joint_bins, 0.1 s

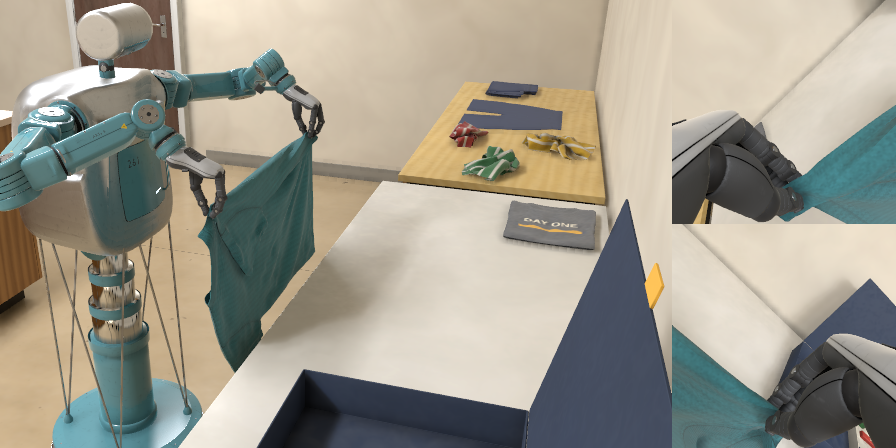R joints 84 72 -61 124 64 -79 50, 485 -312 341, 11 0 -99, 99 0 11, 1, tips 11 36 125, 21 50 125, 4 53 127. L joints 76 69 -50 123 62 -83 49, 486 308 341, 11 0 -99, -99 0 -11, 2, tips 11 -35 125, 22 -50 126, 5 -54 126. Torso joints 346. Base. Camera 1126 -1567 890, -26 88 -39, 96 29 1

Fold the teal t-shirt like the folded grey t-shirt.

124 127 126 125 129 128 127 0 128 128 128 128 128 128 128 128 128 124 127 126 126 128 128 128 0 128 128 128 128 128 128 128 128 128 128 128 128 128
